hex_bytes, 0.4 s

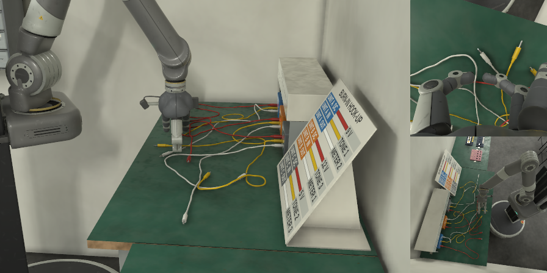R -83 526 1323, 0 100 2, -8 -2 100, 15, tips 0 -20 158, 30 125 157, 0 18 160, -30 125 156. Base. Camera 560, 0 35 94, 100 0 0

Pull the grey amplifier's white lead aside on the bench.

7FB7DC8A8800804744E6E800800800800800800800800800800800800800800800
